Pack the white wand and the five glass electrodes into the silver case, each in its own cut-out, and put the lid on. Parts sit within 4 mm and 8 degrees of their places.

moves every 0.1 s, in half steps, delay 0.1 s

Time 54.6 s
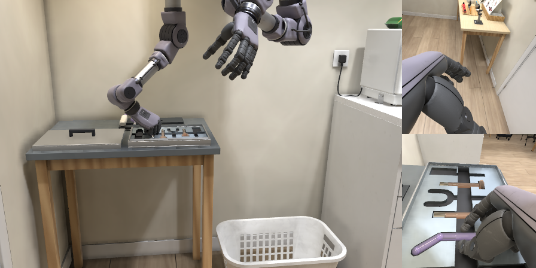C515 R448601609504588548597508477006t514531624i521559626m505545564r488542558l472539552e470504620 L505516465435576492470484594096t515512623i526395624m505394625r484394622l460398603e573498558

Rt500498500m500500506r500498506l500498505
Rt501500500m500500506r500499505l500499504
Rm500500504r500499504l500499503
R500498500m500500503l500500502
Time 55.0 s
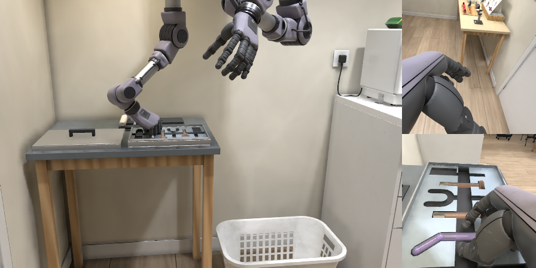C515 R448601610504588548597508477011t515528624i522564626m505544572r489540564l473538558e470504620 L505516465435576492470484594096t515512623i526395624m505394625r484394622l460398603e573498558

R500490500m500500502
R500476500
R500456500
R500442500
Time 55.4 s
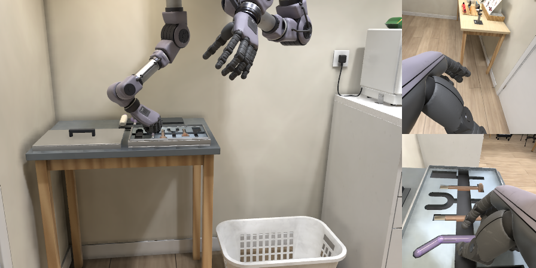C515 R448597609504588548597508477011t515528624i522564626m505544574r489540566l473538559e471504621 L505516465435576492470484594096t515512623i526395624m505394625r484394622l460398603e573498558

R499448502
R499464502
R500482500
hold
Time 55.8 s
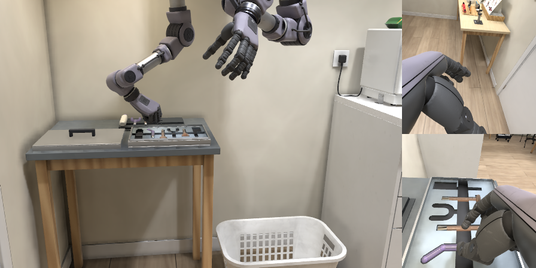C515 R448588609504588548597508477011t515528624i522564626m505544574r489540566l473538559e476503627 L505516465435576492470484594096t515512623i526395624m505394625r484394622l460398603e573498558

hold
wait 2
Rt500496501i501506501m500500504
Rt499484502i502520502m500505522
Rt500470501i503529501m500528544
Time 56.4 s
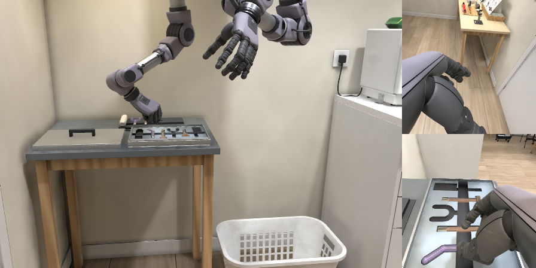C515 R448588610504588548597508477012t515527624i522565626m505543575r489540566l473538559e476503627 L505516465435576492470484594096t515512623i526395624m505394625r484394622l460398603e573498558

Rt500468499i503534497m500552544
Rt501474497m500552528
Rt500486497m500537508
Rm500518500
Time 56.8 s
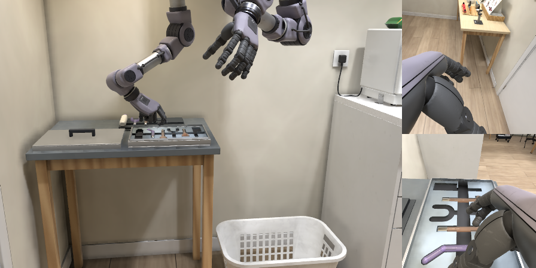C515 R448588609504588548597508477087t515494625i526602625m505589625r489540566l473538559e476503627 L505516465435576492470484594096t515512623i526395624m505394625r484394622l460398603e573498558

hold
R498498501t500501500i499495501m500498499
R487496511504498499500t500505501i499491501m500493500
R473492524506494500500t500508501i499489501m500489500
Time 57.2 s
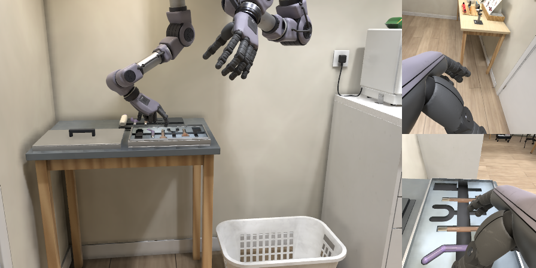C515 R448587609504588548597508477096t515488623i526604625m505605625r489540566l473538559e476503627 L505516465435576492470484594096t515512623i526395624m505394625r484394622l460398603e573498558

R451490543511488499500t500510501i499489500m500489500
R435492559515482498500t500510500i499490500m500489500
R425494563517480498500t500511500i499489500m500489500
R425494563516482500500t500511500i499489500m500489500
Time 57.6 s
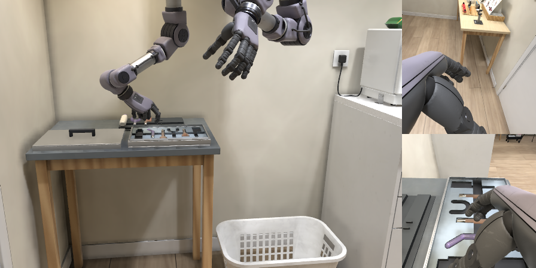C515 R438586619500584555599509486076t515499624i524590625m505592625r489540566l473538559e469503629 L505516465435576492470484594096t515512623i526395624m505394625r484394622l460398603e573498558

R425492565516482502500t500511500i499489500m500489500
R427492565516480502500t500511500i500495500m500490500
R430492562516480502500t500510500i500495500m500495500
R438492556514482502500t500504500m500497500
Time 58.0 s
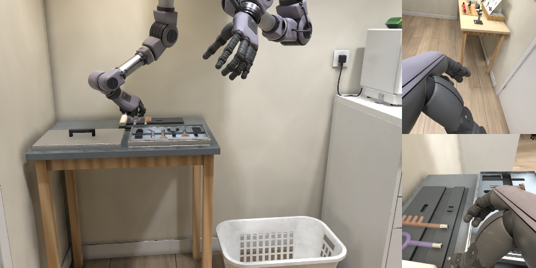C515 R421584633492576564600510501050t515512624i523577625m505578625r489540566l473538559e458503630 L505516465435576492470484594096t515512623i526395624m505394625r484394622l460398603e573498558

R452492541512488501500t500503500
R469494525508492502500i500498500m500498500
R489496510t500506499i500496499m500496499r500500498l500500498
R499498504t500501500i500501500m500500501r500500501l500500501
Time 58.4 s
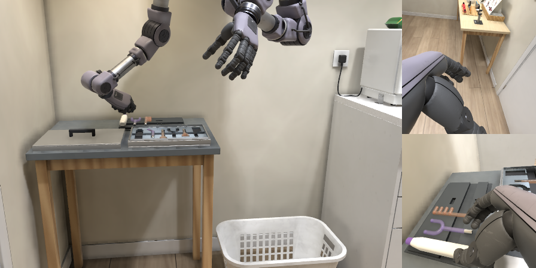C515 R410582642485571569599510512042t515518624i523574625m505575625r489540566l473538559e452502629 L505516465435575492470484594096t515512623i526395624m505394625r484394622l460398603e573498558

Ri500501500m500501500r500500501l500500501
hold
R499502502
R497506518
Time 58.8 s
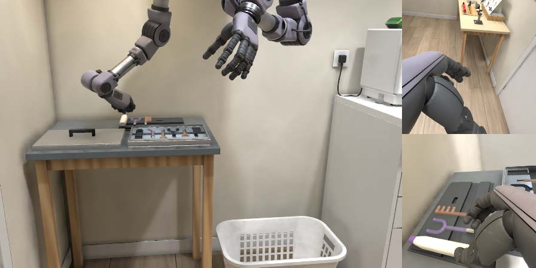C515 R410582643484571569599510512040t515519624i523574625m505575625r489540566l473538560e452502629 L505516465435576492470484594096t515512623i526395624m505394625r484394622l460398603e573498558

R495512536496498499500
R493520558486498498500
R491528572476498498500
R488534576470496496500
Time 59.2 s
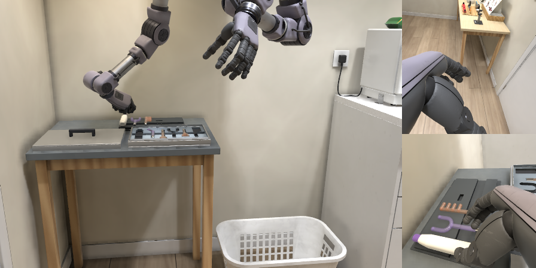C515 R409586652484575564599510512040t515519624i523574625m505575625r489540566l473538560e450500634 L505516465435576492470484594096t515512623i526395624m505394625r484394622l460398603e573498558

R488540567470496496500
R492544547478498498500
R497542528
R500532508496498499500
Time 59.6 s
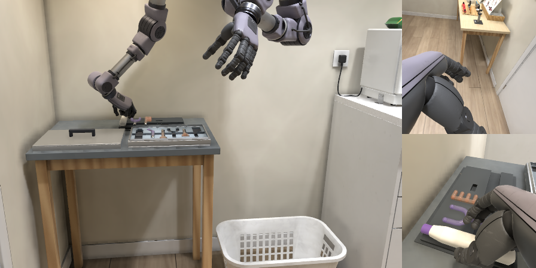C515 R407595664485586549599510512040t515519624i523574625m505575625r489540566l473538560e446497642 L505516465435576492470484594096t515512623i526395624m505394625r484394622l460398603e573498558

R502520501
R500508500
hold
hold
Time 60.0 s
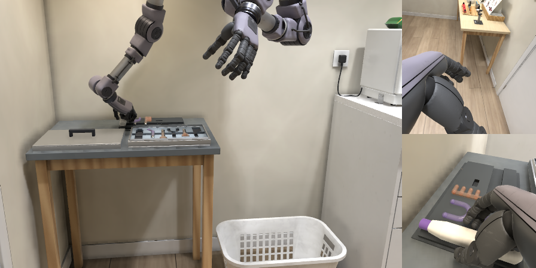C515 R407599665485586548599510513040t515519624i523574625m505575625r489540566l473538560e443498638 L505516465435576492470484594096t515512623i526395624m505394625r484394622l460398603e573498558

Rt500502500i500499500m500499500
Rt500505500i500495500m500496500
hold
Rt500504500i500495500m500496500
Rt500504500i500495500m500496500
Ri500495500m500496500
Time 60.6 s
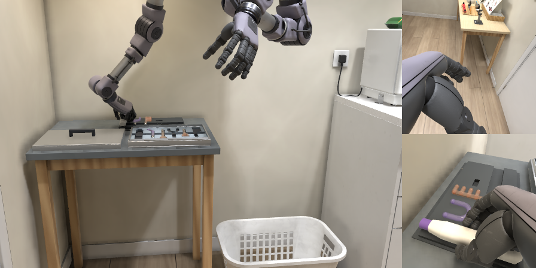C515 R407599665485586549599510513031t515524624i522569625m505571625r489540566l473538560e443498638 L505516465435576492470484594096t515512623i526395624m505394625r484394622l460398603e573498558

Rt500504500i500495500m500496500
Rt500504500i500499500m500496500
Rt499500500i500499500m500501500
Rt500506498i500496499m500498499r500500499l500500499
Rt501513497i499492498m500495498r500500497l500500497
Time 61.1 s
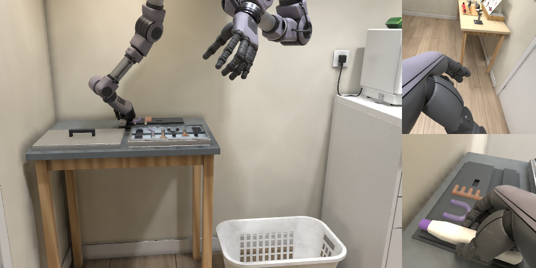C515 R407598665485586549599510513025t515526625i522566626m505567625r489540566l473538560e443498638 L505516465435576492470484594096t515512623i526395624m505394625r484394622l460398603e573498558

Rt502517495i499490497m500492497
Rr500500497
Rt501516495i499490497m500492497r500500497l500500498
Rr500500497l500500498
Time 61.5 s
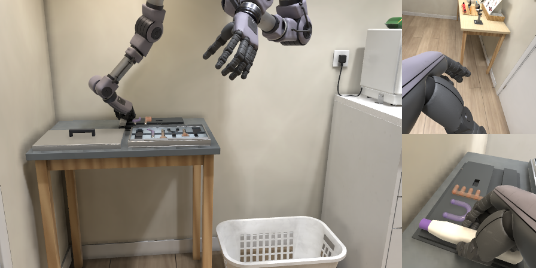C515 R407598665485586549599510513022t515528624i522565625m505566625r489540563l473538557e443498638 L505516465435576492470484594096t515512623i526395624m505394625r484394622l460398603e573498558

Rr500500497l500500498
Rt502516496r500500497l500500498
hold
R500490500r500501497l500501498
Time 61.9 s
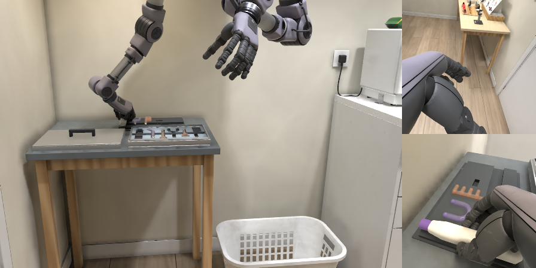C515 R407598665485586549599510513022t515528624i522565625m505566625r489540559l473538554e443498638 L505516465435576492470484594096t515512623i526395624m505394625r484394622l460398603e573498558

R501478496
R511466480
R522462454498502499500r500501499l500501498
R535472431
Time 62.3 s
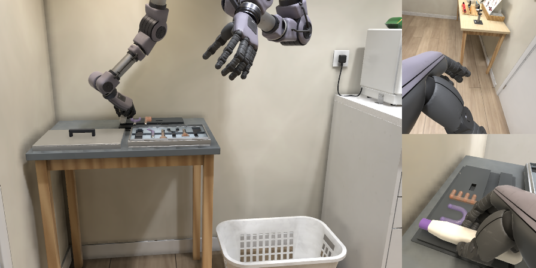C515 R408593662485586548599510513022t515528624i522565625m505566625r488541557l473539553e447497643 L505516465435576492470484594096t515512623i526395624m505394625r484394622l460398603e573498558

R540484418498500499500
R543492408496500499500
R545496407496500499500
R542500410
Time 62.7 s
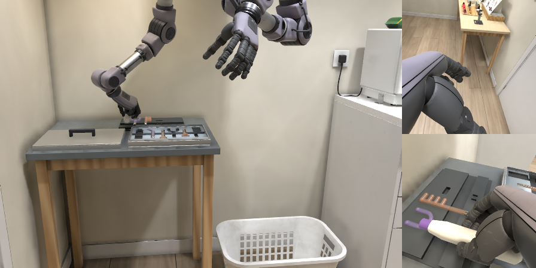C515 R417590643485587546599510513022t515528624i522565625m505566625r488542556l472539551e456499642 L505516465435576492470484594096t515512623i526395624m505394625r484394622l460398603e573498558

R543502408496500499500
R544500406
R545500407496500501500
R541502414
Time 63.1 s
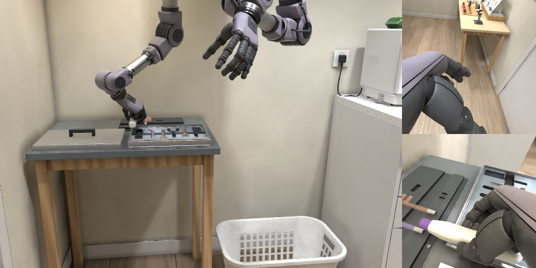C515 R427590623485588544599510513022t515528624i522565625m505566625r488542556l472539551e465503631 L505516465435576492470484594096t515512623i526395624m505394625r484394622l460398603e573498558

R535504422498500499500
R525506445
R514506471498500499500
R507504489
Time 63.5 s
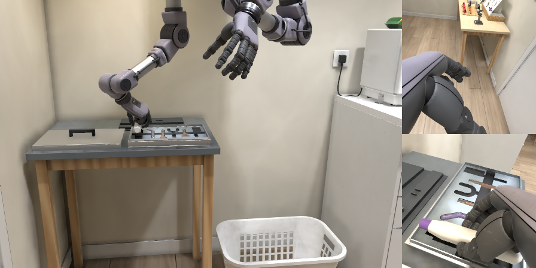C515 R434591609485589543599510513022t515528624i522565625m505566625r488542556l472539551e471504619 L505516465435576492470484594096t515512623i526395624m505394625r484394622l460398603e573498559

hold
hold
hold
R499508504496502499500
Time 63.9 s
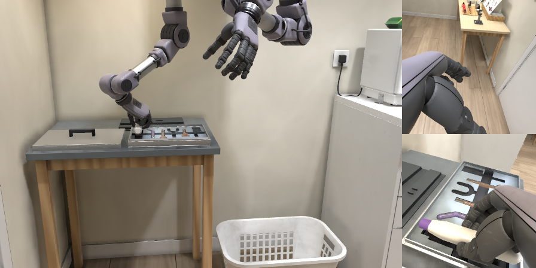C515 R434591608485589543599511512022t515528624i522565625m505566625r488542556l472539551e471504618 L505516465435576492470484594096t515512623i526395624m505394625r484394622l460398603e573498558

R499518504494502498500
R499520504
R500516500
R500512500
